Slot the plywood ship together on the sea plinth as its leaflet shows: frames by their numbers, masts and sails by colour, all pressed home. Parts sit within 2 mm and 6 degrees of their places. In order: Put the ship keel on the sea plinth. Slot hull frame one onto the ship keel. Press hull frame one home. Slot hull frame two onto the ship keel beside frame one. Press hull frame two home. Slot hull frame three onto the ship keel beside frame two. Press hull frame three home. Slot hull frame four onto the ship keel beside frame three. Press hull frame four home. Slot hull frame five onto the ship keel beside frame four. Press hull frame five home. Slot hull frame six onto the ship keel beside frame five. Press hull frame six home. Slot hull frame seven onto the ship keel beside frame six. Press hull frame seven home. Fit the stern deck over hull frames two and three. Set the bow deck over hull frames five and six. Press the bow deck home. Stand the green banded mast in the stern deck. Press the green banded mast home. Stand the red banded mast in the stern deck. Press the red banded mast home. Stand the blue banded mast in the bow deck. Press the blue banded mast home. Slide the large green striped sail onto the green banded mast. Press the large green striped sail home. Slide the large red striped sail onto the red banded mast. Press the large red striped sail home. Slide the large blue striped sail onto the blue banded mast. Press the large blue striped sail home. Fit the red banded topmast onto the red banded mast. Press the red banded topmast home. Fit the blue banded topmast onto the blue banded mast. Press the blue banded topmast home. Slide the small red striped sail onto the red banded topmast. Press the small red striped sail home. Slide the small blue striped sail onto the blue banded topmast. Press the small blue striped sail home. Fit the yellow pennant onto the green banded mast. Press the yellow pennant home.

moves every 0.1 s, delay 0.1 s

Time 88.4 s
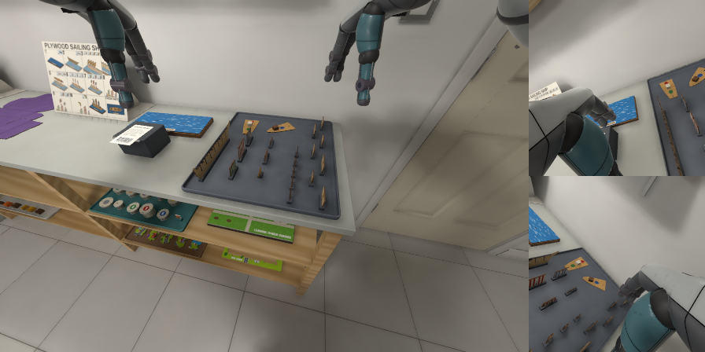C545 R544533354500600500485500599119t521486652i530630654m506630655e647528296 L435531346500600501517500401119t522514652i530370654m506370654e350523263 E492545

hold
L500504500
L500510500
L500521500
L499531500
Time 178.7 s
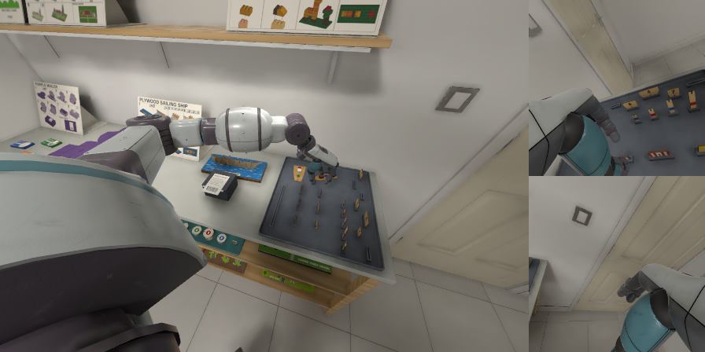C544 R640537275500600500573500568119t521486652i530630654m506630655e645542162 L560628376503600496400503494015t522467654i523418655m509446593e420575369 E548544

L551501473501504498500
L551501473501504498500
L552502474500504498500
L552503474501505497500e549515500
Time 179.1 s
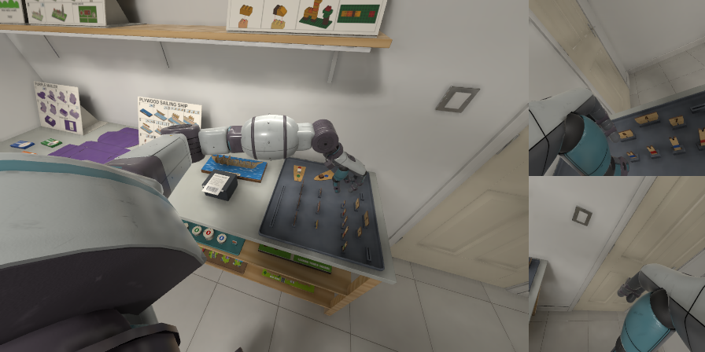C544 R640537275500600500573500568119t521486652i530630654m506630655e645542162 L582628365506600497400506500015t522467654i523418655m509446593e440583370 E548544

L548508475501505497500
L542513479501504498500
L530517484
L517518491501501499500
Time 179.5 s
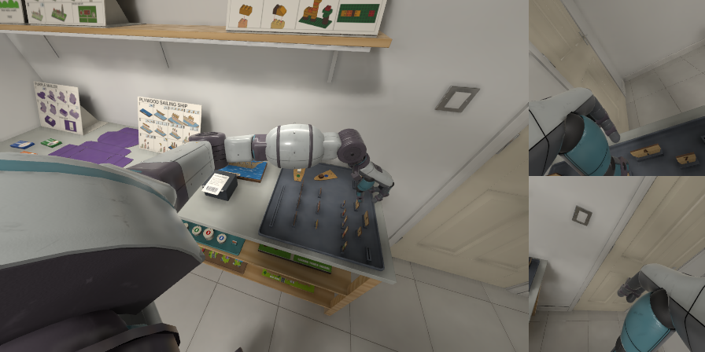C544 R640537275500600500573500568119t521486652i530630654m506630655e645542162 L600633356507600497400508505015t522467654i523418655m509446593e457589369 E548544

L506515496
L501508500
L500502500500500499500
hold
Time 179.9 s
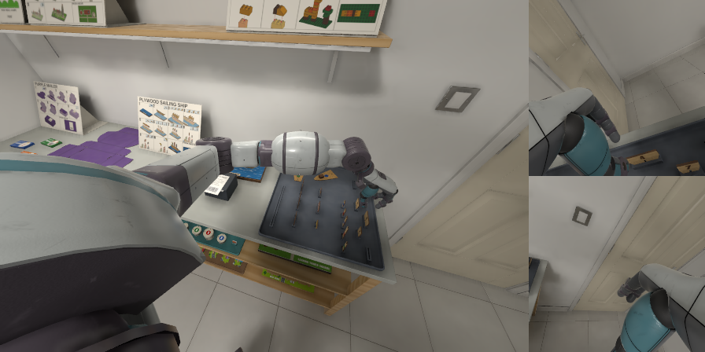C544 R640537275500600500573500568119t521486652i530630654m506630655e645542162 L602637356508600498401508506015t522467654i523418655m509446593e459591368 E548544

hold
hold
L500508499t500498500i501503500
L500515497t500494500i501506500
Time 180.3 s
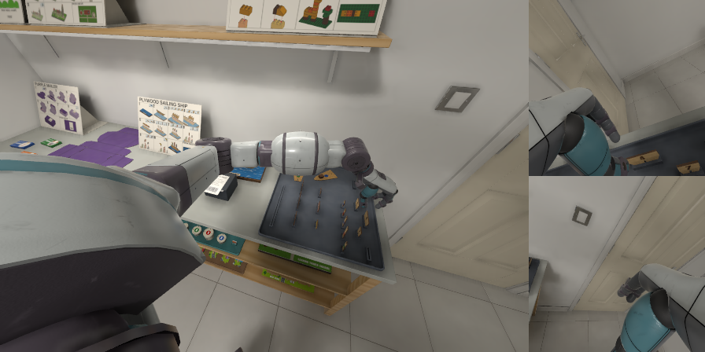C544 R640537275500600500573500568119t521486652i530630654m506630655e645542162 L602638356509600498401509506014t522466654i523418655m509446593e458592368 E548544

L500520497i501506500
L501518498t500494500i501506500
L500516499t500495500i501506500
L500513499t500495500i501506500
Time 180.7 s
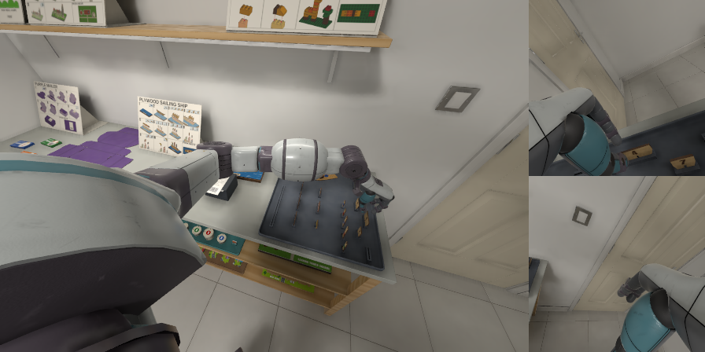C544 R640537275500600500573500568119t521486652i530630654m506630655e645542162 L602645354508600497401508506003t522459654i524426655m509446593e458595366 E548544

L499508500t499495500i500506500
Lt499495500i500506500
L500500501t500494500i500505500
Lt500494499
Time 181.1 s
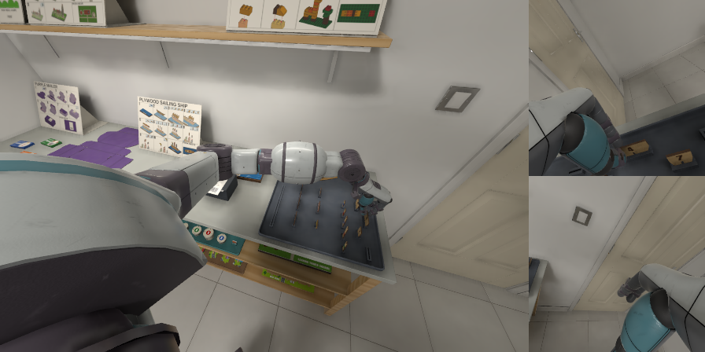C544 R640537275500600500573500568119t521486652i530630654m506630655e645542162 L602647354508600497401509506000t521453654i525432656m509446593e458596366 E548544

Lt501497499i501505499
Lt501494497i502508497m500500496
Lt501495498
Lt501491498i501507498m500500496
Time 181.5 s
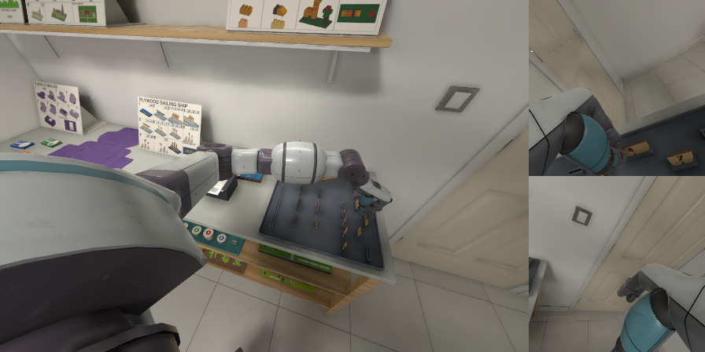C544 R640537275500600500573500568119t521486652i530630654m506630655e645542162 L602647355508600497401509506000t521455654i526436655m509446590e458596366 E548544

Lm500500496
hold
Lm500500496
L500496500e499495502
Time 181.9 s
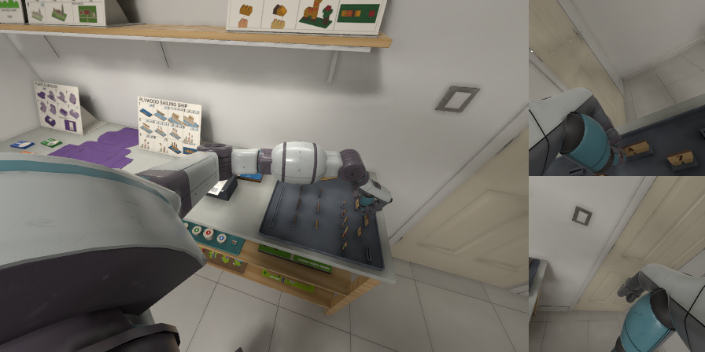C544 R640537275500600500573500568119t521486652i530630654m506630655e645542162 L602647355508600498401509506000t521453654i525435655m509445586e458596366 E548544

L500491500m500500496
L500486500
L499484500
L497474502
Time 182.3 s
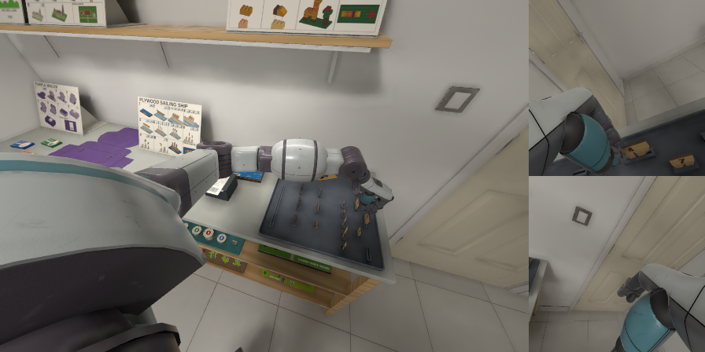C544 R640538275500600500573500568119t521486652i530630654m506630655e645542162 L602643355508600498401509506000t521453654i525435655m509445581e458594367 E548544

L492466505
L480463512499499500500
L468466518
L459474525e459478508
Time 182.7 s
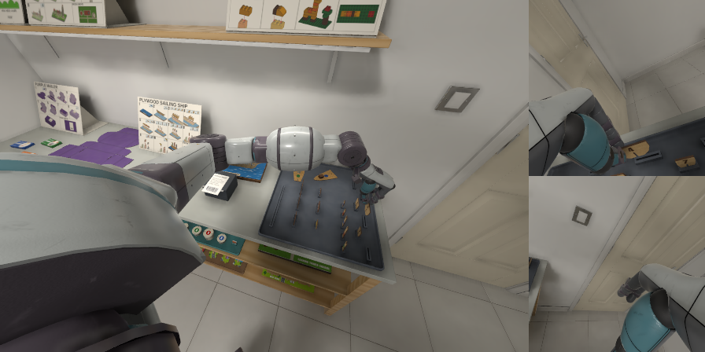C544 R640538275500600500573500568119t521486652i530630654m506630655e645542162 L594629359509600497401509505000t521453654i525435655m509445581e450587370 E548544

L454485528500500500500e454479505
L451494529e451482501
L451499529e451483498
L451500529499499501500
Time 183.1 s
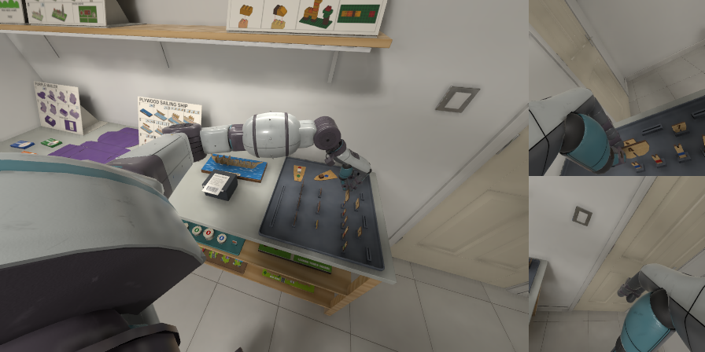C544 R640537275500600500573500568119t521486652i530630654m506630655e645542162 L575624370509600498401509505000t521453654i525435655m509445581e431579370 E548544

L451501530
L451499530
L451499529
L451500529500499500500
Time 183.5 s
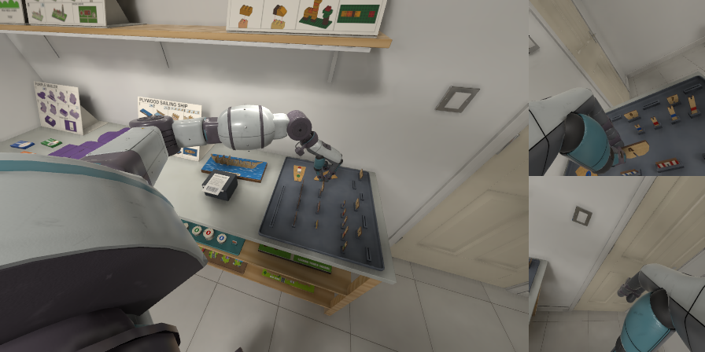C544 R640537275500600500573500568119t521486652i530630654m506630655e645542162 L554624382509600497400509504000t521453654i525435655m509445581e412572367 E548544

L451500529
L451500529e464475489
L451499529e467474489
L451500530500499501500
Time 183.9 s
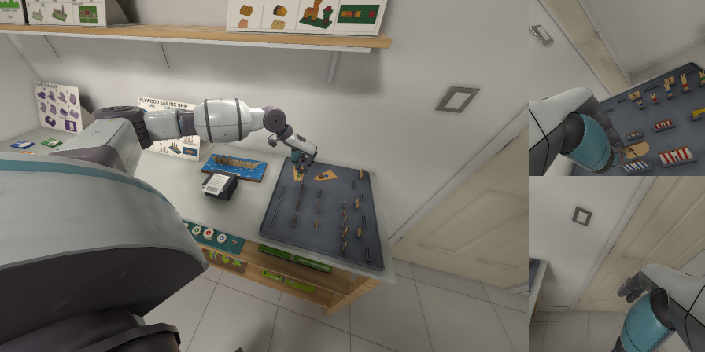C544 R640537276500600500573500568119t521486652i530630654m506630655e645542162 L534624393509600498400509503000t521453654i525435655m509445581e397562362 E548544

L451501529
L451499530
L451500529
L451500529500499500500
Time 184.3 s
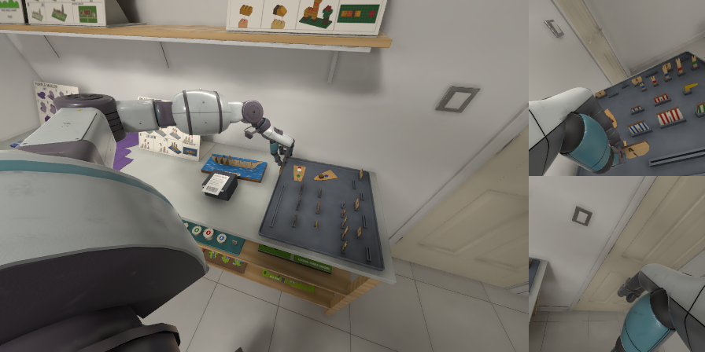C544 R640537275500600500573500568119t521486652i530630654m506630655e645542162 L513624405509600498400509502000t521453654i525435655m509445581e386553357 E548544

L451500529
L451500529500499501500
L451500529
L451500529
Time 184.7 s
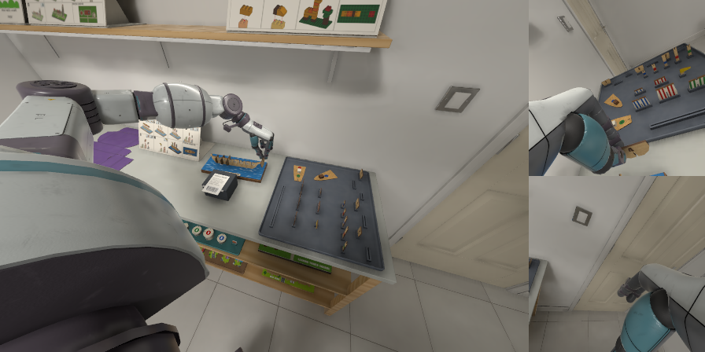C544 R640537275500600500573500568119t521486652i530630654m506630655e645542162 L493624416509600498400509501000t521453654i525435655m509445581e379544352 E548544

L450500529
L451501529500499501500
L452502529
L456507525t502491497i501506498m500499499
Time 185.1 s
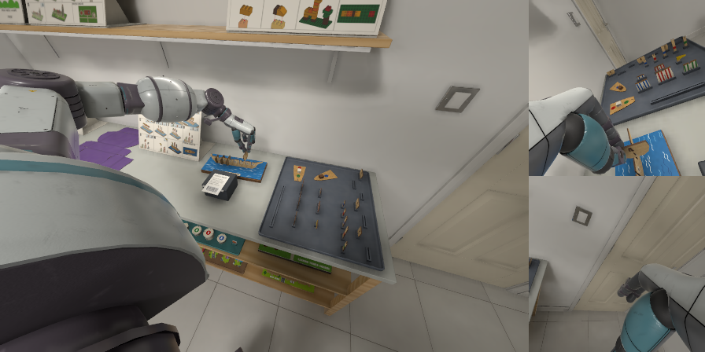C544 R640537275500600500573500568119t521486652i530630654m506630655e645542162 L472624428509600498400509501000t521453654i525435655m509445581e376540350 E548544

L462510522
L475514514
L488515507
L497510502
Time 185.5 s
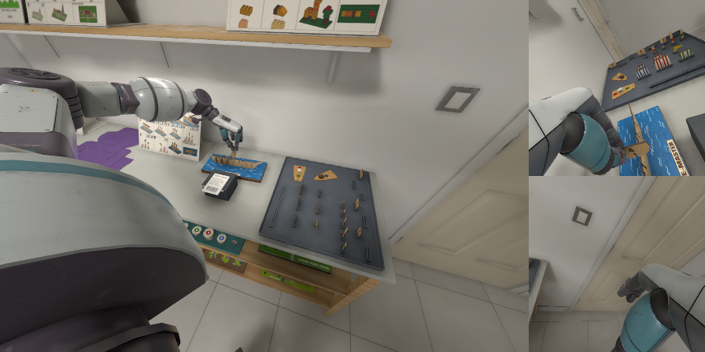C544 R640537275500600500573500568119t521486652i530630654m506630655e645542162 L461629434509600498400509501000t522454654i526436655m509445580e376541350 E548544

hold
L500500500
hold
hold
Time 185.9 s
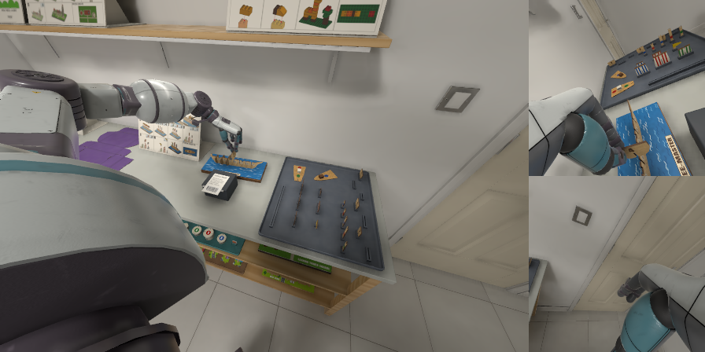C544 R640537275500600500573500568119t521486652i530630654m506630655e645542162 L461630435508600498400508501000t522454654i526436655m509445580e376541350 E548544

L500502500501499501500
L499503500501498503500
L498503500501498503500
L498502500501499502500
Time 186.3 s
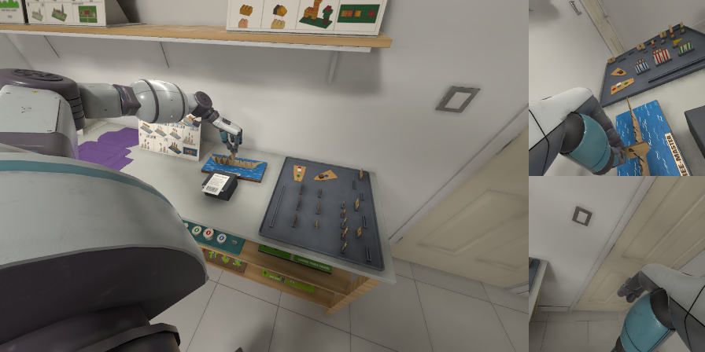C544 R640537275500600500573500568119t521486652i530630654m506630655e645542162 L460631435505600499400505499000t522454654i526436655m509445580e376540350 E548544

L499502500
L501503500
hold
L501502501
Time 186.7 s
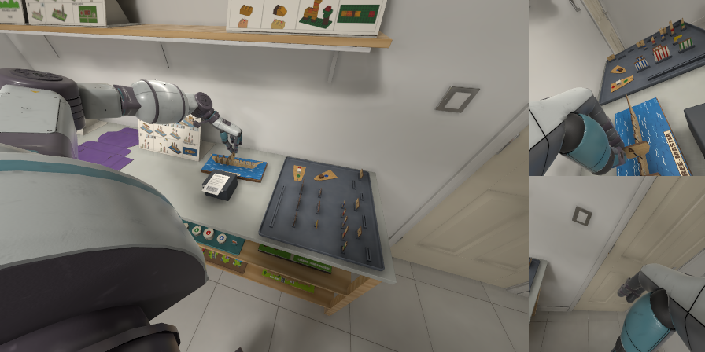C544 R640537275500600500573500568119t521486652i530630654m506630655e645542162 L460632435504600500400504498000t522454654i526436655m509445580e376541350 E548544

L500503500
L500504500
hold
hold
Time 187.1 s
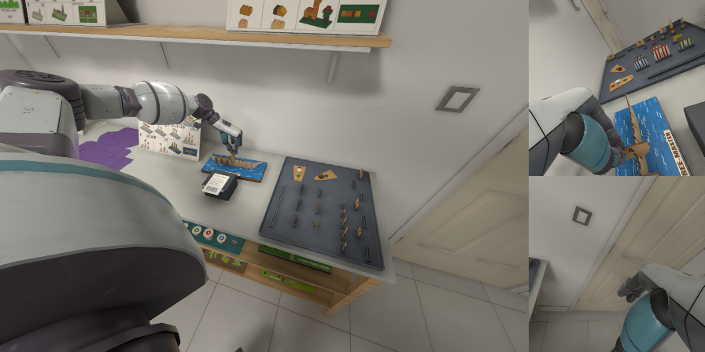C544 R640537275500600500573500568119t521486652i530630654m506630655e645542162 L460633435504600500400504498000t522454654i526436655m509445580e376541350 E548544

hold
L500505499
L500509499
L500510500
L500507501
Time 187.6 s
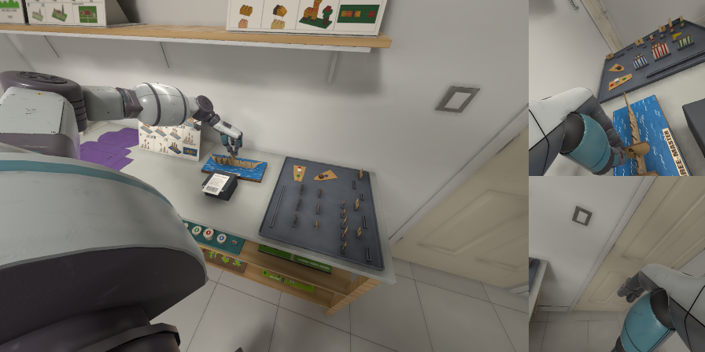C544 R640537275500600500573500568119t521486652i530630654m506630655e645542162 L460635435505600500400505499000t522454654i526436655m509444580e377542350 E548544

L500506500
L500505500
L500506500
L500508500
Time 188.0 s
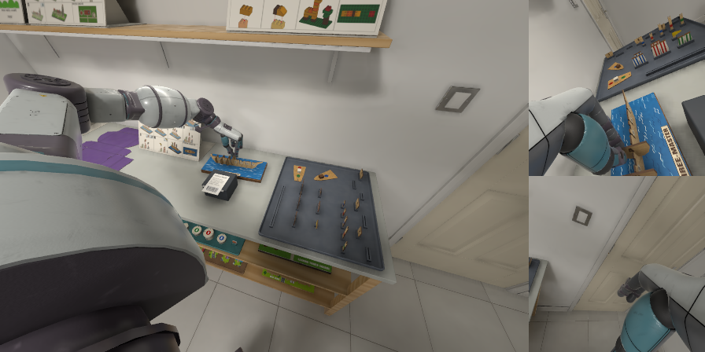C544 R640537275500600500573500568119t521486652i530630654m506630655e645542162 L460638435505600500400505498000t522454654i526436655m509445580e377543351 E548544

L500510500
L500510500
L500507500
hold
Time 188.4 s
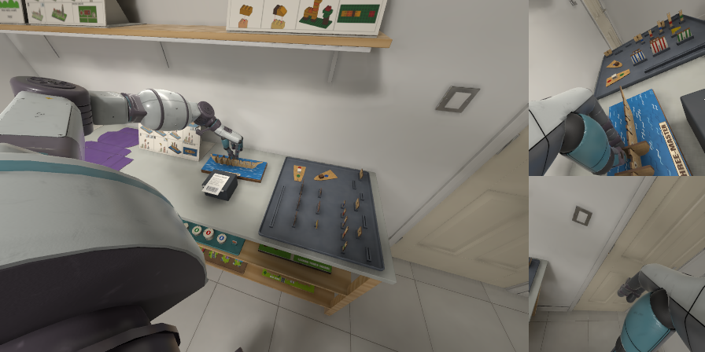C544 R640537275500600500573500568119t521486652i530630654m506630655e645542162 L460641435505600500400505498000t522454654i526436655m509445580e378545351 E548544

L500501499
hold
Lt501492498i500504499
Lt501497500i500501500
